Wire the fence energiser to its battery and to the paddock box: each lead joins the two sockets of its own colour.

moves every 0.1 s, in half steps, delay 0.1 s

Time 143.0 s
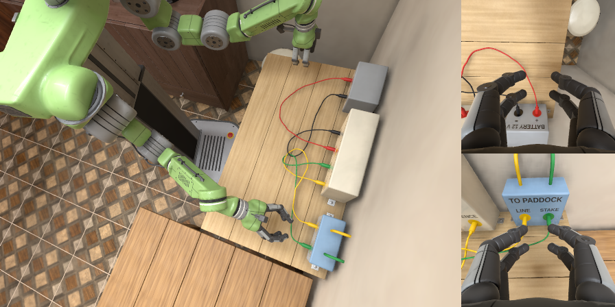C570 R496719255576558470463500407033t518475647i518524647m482525647r482475647e391703322 L524713402505600498537500593040t518528646i518472647m482472647r482528646e450680414

R493412478
R492400474
R492400474m500501500
R492410477
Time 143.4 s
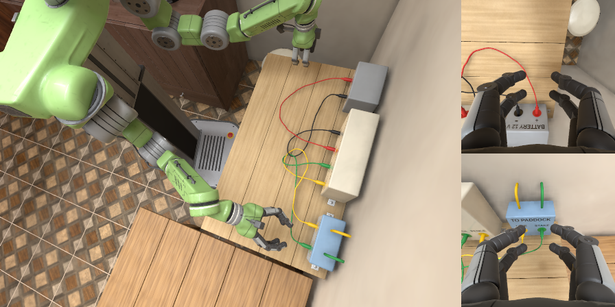C570 R495704251576558470463500407039t518473647i518528647m482527647r482472647e396698318 L523713403505600498537500593040t518528646i518472647m482472647r482528646e450680414

R493424483
R494442487
R496456491
R497478495
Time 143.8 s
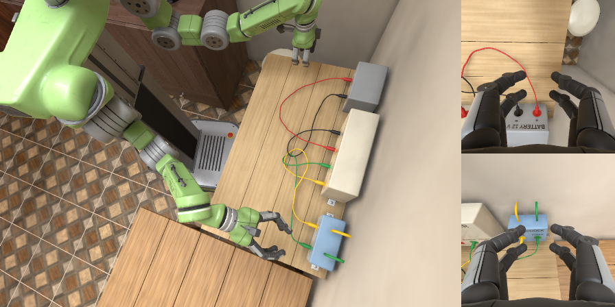C570 R494686246576558470463500407040t518472647i518528647m482528647r482472647e401692312 L523713402505600498537500593040t518528646i518472647m482472647r482528646e450680414

R497490499
hold
hold
R498500501
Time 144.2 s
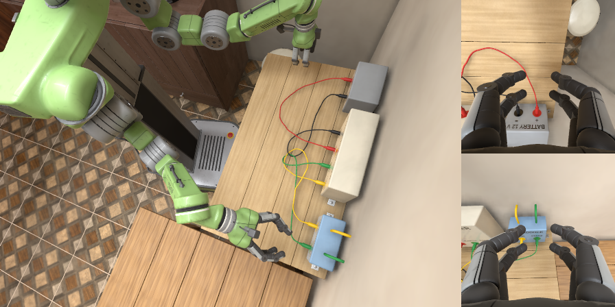C570 R494685246576558470463500407040t518472647i518528647m482528647r482472647e402691311 L523713402505600498537500593040t518528646i518472647m482472647r482528646e450680414

hold
hold
hold
hold
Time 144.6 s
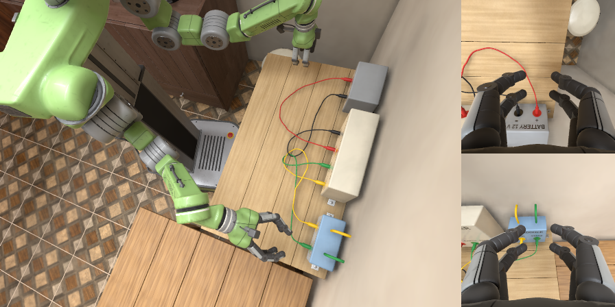C570 R494685246576558470463500407040t518472647i518528647m482528647r482472647e402691311 L523713402505600498537500593040t518528646i518472647m482472647r482528646e450680414

hold
hold
hold
hold
